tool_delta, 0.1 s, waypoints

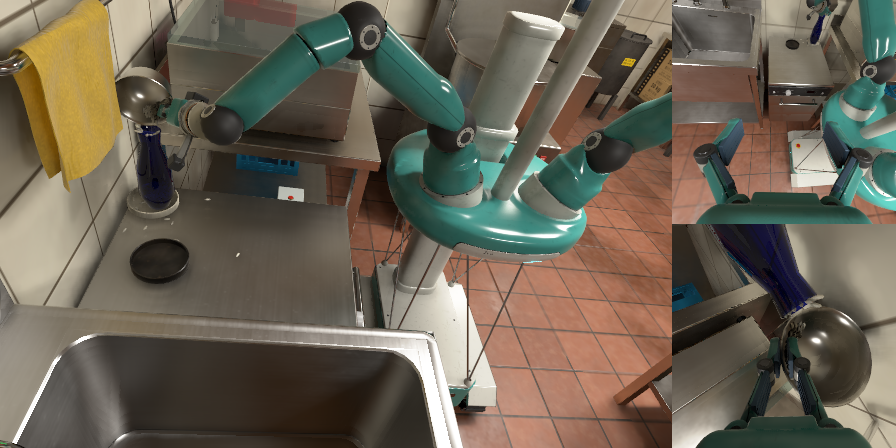R -277 469 812, -62 37 69, -76 -51 -40, 7. L 634 286 472, -84 54 7, 4 -8 100, 96. Camera 710, 12 66 74, 98 -17 0

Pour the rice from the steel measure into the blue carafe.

R499500500501500498493 L500501500
